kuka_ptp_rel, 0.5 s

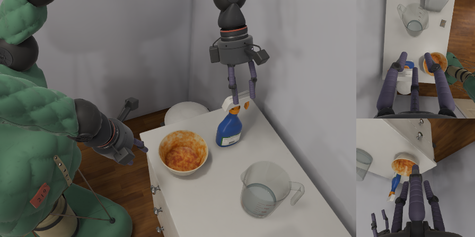R joints -33 20 23 113 -7 16 99, 398 118 206, 14 39 -91, -86 -41 -30, 44. L joints 19 23 2 91 11 46 140, 604 331 297, 35 -35 -87, -23 -93 28, 44. Torso joints 178. Camera 669 -228 880, -24 57 -78, 92 40 1

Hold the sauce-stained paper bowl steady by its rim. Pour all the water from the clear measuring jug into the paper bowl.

R: PTP_REL {A1 -8.18, A2 -0.37, A3 16.82, A4 -13.54, A5 -41.72, A6 4.35, A7 31.77}
L: PTP_REL {A1 -4.89, A2 13.59, A3 -2.00, A4 -15.12, A5 -9.58, A6 6.97, A7 8.51}
